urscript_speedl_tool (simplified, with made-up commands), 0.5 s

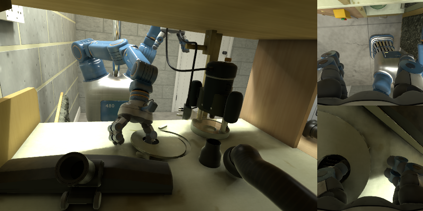R -51 267 468, -5 81 -59, -84 -35 -40, 68, tips 0 -50 113, 15 41 114, -15 41 114. L 55 3 852, 0 100 0, -96 0 -27, 115, tips 0 72 116, 15 -71 117, -15 -71 117. Camera 306, 3 31 95, 100 -9 0

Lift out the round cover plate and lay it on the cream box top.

right: speedl(in_tool([-0.009, -0.014, -0.015, 0.18, -0.15, 0.11]), a=5)
right: rq_move(136)
right: set_thumb([0.000, 0.023, -0.005])
right: set_index([0.000, -0.011, -0.006])
right: set_middle([0.000, -0.011, -0.006])
left: speedl(in_tool([0.000, 0.000, 0.000, 0.00, 0.00, 0.00]), a=5)
left: rq_move(0)
left: set_thumb([0.000, 0.000, 0.000])
left: set_index([0.000, 0.000, 0.000])
left: set_middle([0.000, 0.000, 0.000])
